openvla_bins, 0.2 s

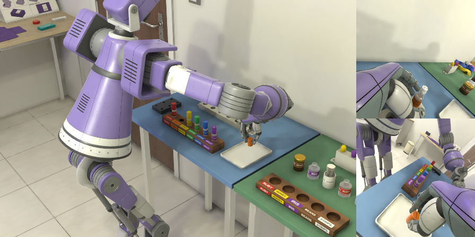R 272 80 1717, 4 86 51, -72 -33 61, 12, tips 15 33 124, 24 61 125, 6 60 125, -10 41 58. L 288 7 1931, 26 86 -43, -96 17 -23, 35, tips 14 -22 124, 24 -71 125, 6 -71 125, -10 -40 66. Base. Camera 1868, -3 -86 -51

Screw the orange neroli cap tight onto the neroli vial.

129 100 140 125 109 116 1 128 128 128 128 128 128 128 128 128 128 129 127 128 128 128 128 128 128 93 128 128 128 128 128 128 128 128 128 128 128 128 128 128 128
